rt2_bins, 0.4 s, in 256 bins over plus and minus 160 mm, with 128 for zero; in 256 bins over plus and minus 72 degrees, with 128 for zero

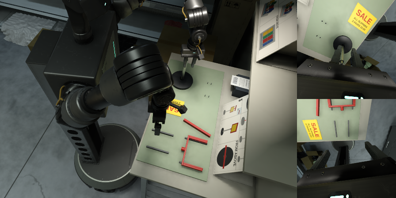R 351 -163 1160, 0 0 -100, 0 -100 0, 110. L 485 217 1093, -2 -6 -100, -99 -13 3, 30. Base. Camera 334 -612 1996, -3 55 -84, 99 10 3

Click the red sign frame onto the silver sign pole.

0 128 128 128 128 128 128 0 132 62 106 126 137 187 185 128 128 128
